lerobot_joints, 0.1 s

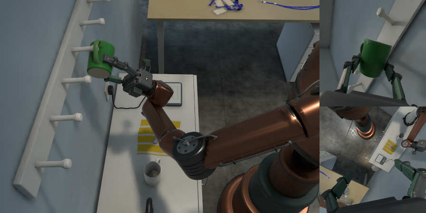R joints 128 34 -78 75 129 -102 73, 509 48 1621, 0 0 -100, 0 100 0, 138. L joints 34 57 -58 75 -65 -101 -138, 617 545 1419, 40 60 70, 61 39 -69, 76. Torso joints 691. Camera 15 833 2076, 44 -39 -81, -68 -73 -2
{"right_j1.pos": 128.2, "right_j2.pos": 33.8, "right_j3.pos": -78.2, "right_j4.pos": 74.6, "right_j5.pos": 129.0, "right_j6.pos": -102.3, "right_j7.pos": 72.7, "right_grip.pos": 100, "left_j1.pos": 34.3, "left_j2.pos": 57.2, "left_j3.pos": -58.3, "left_j4.pos": 75.4, "left_j5.pos": -64.6, "left_j6.pos": -100.8, "left_j7.pos": -137.5, "left_grip.pos": 55, "t1.pos": 691.1}

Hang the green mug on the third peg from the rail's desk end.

{"right_j1.pos": 128.2, "right_j2.pos": 33.9, "right_j3.pos": -78.2, "right_j4.pos": 74.7, "right_j5.pos": 129.0, "right_j6.pos": -102.3, "right_j7.pos": 72.7, "right_grip.pos": 100, "left_j1.pos": 34.6, "left_j2.pos": 57.2, "left_j3.pos": -58.1, "left_j4.pos": 74.3, "left_j5.pos": -64.3, "left_j6.pos": -99.9, "left_j7.pos": -136.8, "left_grip.pos": 44, "t1.pos": 691.1}
